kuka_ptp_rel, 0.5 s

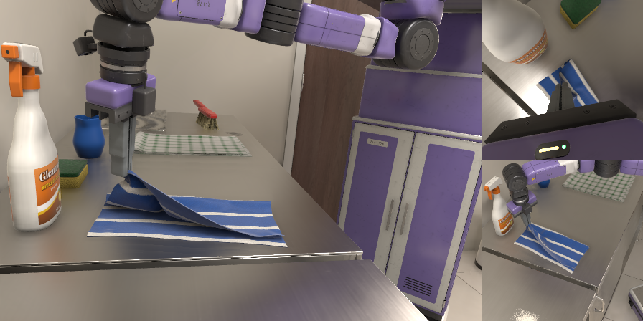R joints 34 95 -100 36 -89 93 -107, 963 -255 991, -9 -16 -98, -94 -31 14, 2. Torso joints 410. Camera 1330 208 1182, -81 -52 -28, -56 83 8

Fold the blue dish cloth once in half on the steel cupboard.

PTP_REL {A1 -3.42, A2 -1.64, A3 -0.97, A4 -6.37, A5 -1.18, A6 -1.45, A7 -2.63}
GRIP(3.0)
